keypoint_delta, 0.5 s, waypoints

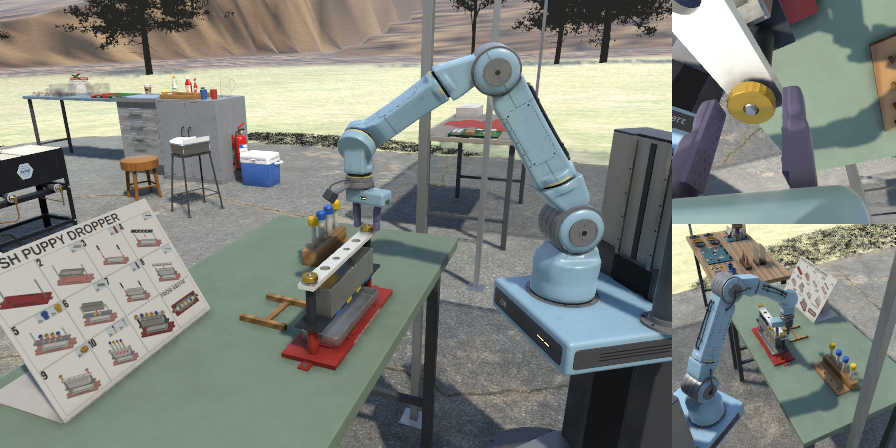R 48 409 1176, 0 100 0, -81 0 59, 43. Camera 596, -1 33 94, 100 2 0

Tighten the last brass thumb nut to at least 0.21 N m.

R496500486512501541488501460
